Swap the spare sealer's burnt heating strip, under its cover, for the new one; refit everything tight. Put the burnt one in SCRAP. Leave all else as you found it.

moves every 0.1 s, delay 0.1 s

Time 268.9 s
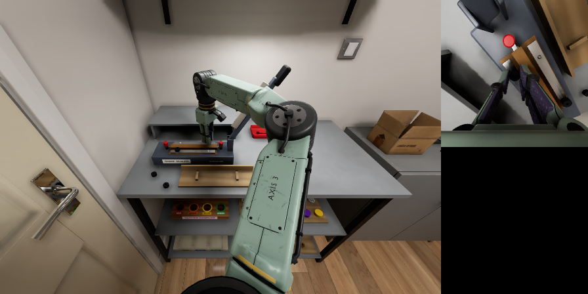C539 R487606401500600500441500419026e535548324 E500538

R500500500
R500500500500496500500
R500500500500476500500
R500500500500456500500
R500500500500446500500
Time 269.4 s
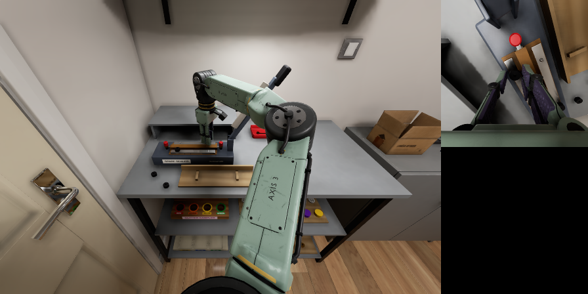C539 R487606401500600500470500405029e536549325 E500538

R500500500500443500500
R500500500500443500500
R500500500500444500500
R500500500500444500500
R500500499500444500500
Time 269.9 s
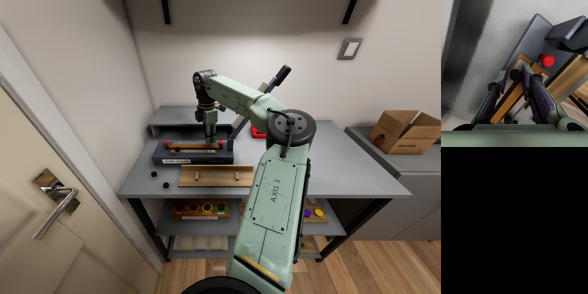C539 R487606401500600500560500420029e537553326 E500538

R500500500500444500500
R500500500500443500500
R499500500500443500500
R499500499501444500500
R500500499500444500500
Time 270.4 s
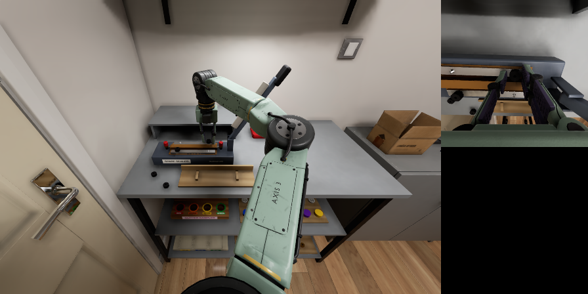C539 R487606400500600500598500522029e538557327 E500538

R501501500500443500500
R500500500500444500500
R500500500500443500500
R500500500500443500500
R500500500500443500500
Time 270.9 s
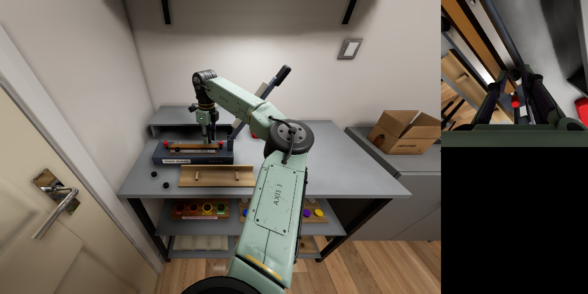C539 R487606400500600500530500596029e538560328 E500538

R501500500500444500500
R501500500500443500500
R500500500500443500500
R500500500500443500500
R500500500500444500500
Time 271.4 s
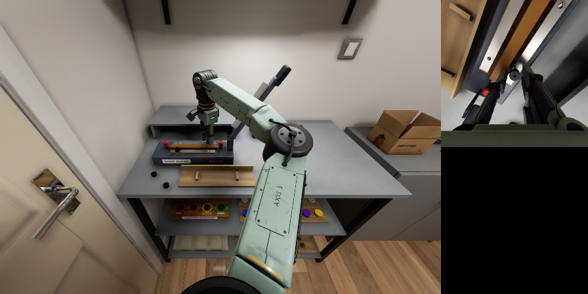C539 R487606400500600500433500574029e538563328 E500538

R500500500500447500500
R500500500500467500500
hold
hold
hold
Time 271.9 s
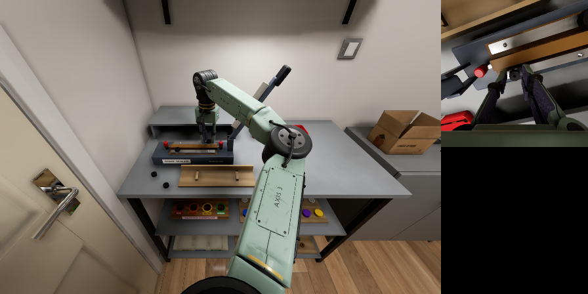C539 R487606400500600500405500531029e538564328 E500538

R500500500500500500471
hold
hold
hold
hold
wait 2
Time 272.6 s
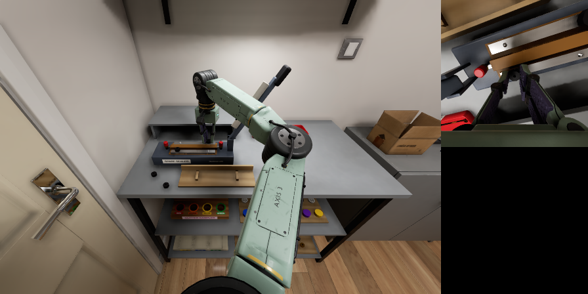C539 R487606400500600500405500531020e538564328 E500538

hold
hold
hold
R500500500500513500500
R500500500500535500500
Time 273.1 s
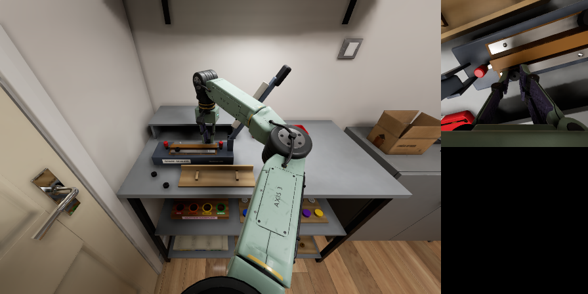C539 R487606400500600500407500537020e538564328 E500538

R500500500500552500500
R500500500500557500500
R500500500500557500500e499499501
R500500500500557500500
R500500500500557500500
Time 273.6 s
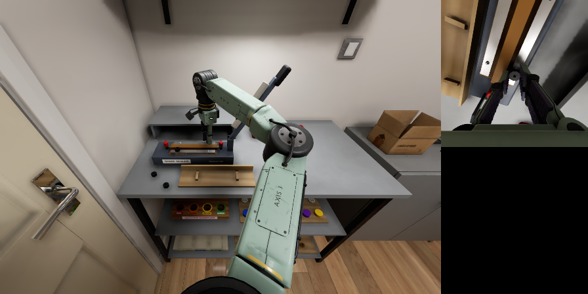C539 R487606400500600500483500599020e539562328 E500538

R500500500499557500500
R500500500499558500500
R500500500500557500500
R500500500500558500500
R500500500500558500500
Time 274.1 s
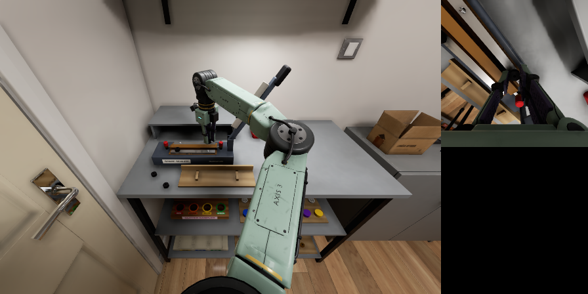C539 R487606400500600500577500564020e538559327 E500538

R499500500500559500500
R499500500500559500500
R500500500500558500500
R500500500500557500500
R500500500500558501500
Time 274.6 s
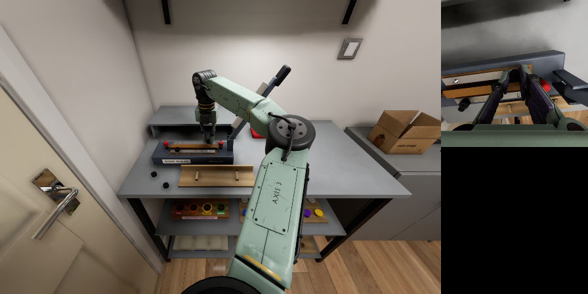C539 R487606400500600500593500464020e537556326 E500538

R500500500500558501500
R500500500500557500500
R499500500500558500500
R499500500500545500500
R499500500500523500500
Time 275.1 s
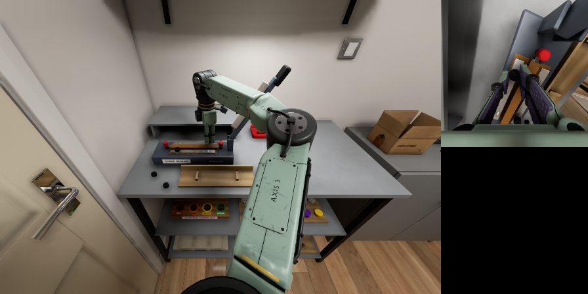C539 R487606400500600500526500404019e537552325 E500538

hold
hold
R500500500500501500511
hold
hold
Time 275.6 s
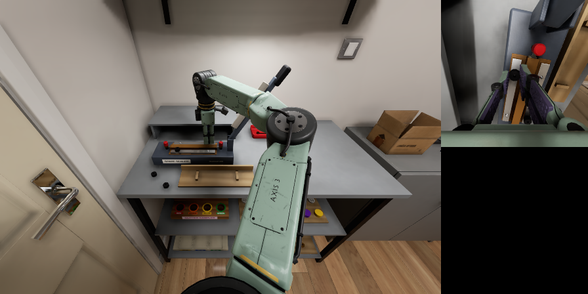C539 R487606400500600500515500401021e537552325 E500538

hold
R500498500
R499489499500499500500
R495480495500494500500
R485484482500477500500
